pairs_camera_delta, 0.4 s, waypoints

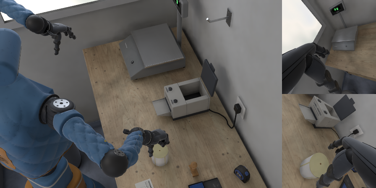R 86 240 1734, 20 70 68, 71 -59 39, 68, tips 17 -11 122, 29 103 124, 6 43 75, -13 40 66. L -351 -229 1726, 7 64 77, -49 69 -53, 96, tips 17 13 122, 29 -106 123, 6 -107 125, -18 -107 121. Camera 1610, -7 -64 -77

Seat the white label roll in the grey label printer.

R: position x=+4 y=+26 z=+32 rotation rx=+0.1 ry=+0.0 rz=+0.0 grip=-13 thumb thumb_x=+0 thumb_y=+9 thumb_z=+1 index index_x=-1 index_y=-8 index_z=+1 middle middle_x=+0 middle_y=+0 middle_z=+0 ring ring_x=+0 ring_y=+0 ring_z=+0 | L: position x=+1 y=+0 z=+0
